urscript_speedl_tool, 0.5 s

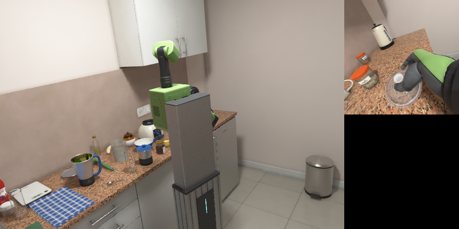R 77 761 2119, -60 58 55, 67 0 74, 32, tips 15 14 124, 15 79 125, 6 44 74, -10 40 66. Base. Camera 1703, -3 29 96, 99 11 0

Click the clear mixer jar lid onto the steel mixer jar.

speedl(in_tool([-0.010, 0.000, 0.034, 0.00, 0.00, -0.01]), a=5)
rq_move(169)
set_thumb([0.000, 0.000, 0.000])
set_index([0.000, 0.000, 0.000])
set_middle([0.000, 0.000, 0.000])
set_ring([0.000, 0.000, 0.000])
set_base([0.000, 0.000, 0.000])
